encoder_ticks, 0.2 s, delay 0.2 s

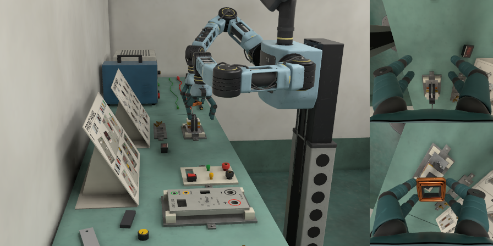R joints -33 128 29 129 109 -62 20, 375 -232 155, 0 1 -100, 82 57 1, 53, tips 19 -34 131, 19 34 131, -19 35 131, -19 -34 131. L joints 89 20 -87 108 -91 93 87, 377 -3 159, 0 0 -100, 100 -3 0, 72, tips 19 44 131, 19 -44 131, -19 -44 131, -19 44 131. Torso joints 731. Base. Camera 607 1539 635, -10 -94 -31, -99 10 1
1667,3509,2378,3517,3293,1337,2279,53,19,-34,131,19,34,131,-19,35,131,-19,-34,131,3057,2273,1061,3281,1016,3103,3034,72,19,44,131,19,-44,131,-19,-44,131,-19,44,131,731,0,0,2048

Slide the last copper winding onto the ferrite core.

1665,3534,2355,3518,3292,1372,2479,38,19,-24,129,19,15,127,-19,15,127,-19,-16,127,3057,2273,1061,3282,1016,3103,3034,73,19,44,131,19,-44,131,-19,-45,131,-19,45,131,731,0,0,2048
